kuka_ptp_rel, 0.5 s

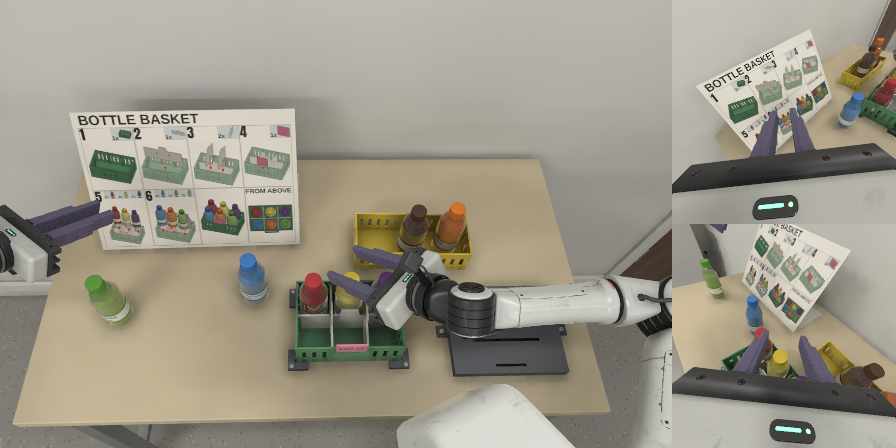R joints 94 34 -86 121 -129 59 60, 515 35 993, 63 52 -57, 64 -77 0, 56. L joints 91 64 -72 52 -52 71 -60, 642 444 1049, 62 -60 -51, -70 -72 0, 22. Torso joints 277. Base. Camera 112 141 1812, 51 -10 -85, -15 -99 3

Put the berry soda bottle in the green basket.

R: PTP_REL {A1 -1.53, A2 -19.76, A3 -0.99, A4 -18.74, A5 -3.24, A6 -1.37, A7 0.13}
L: PTP_REL {A1 -0.20, A2 -0.01, A3 -0.02, A4 -0.02, A5 0.10, A6 -0.13, A7 -0.15}
SET_torso({t1 1.4})
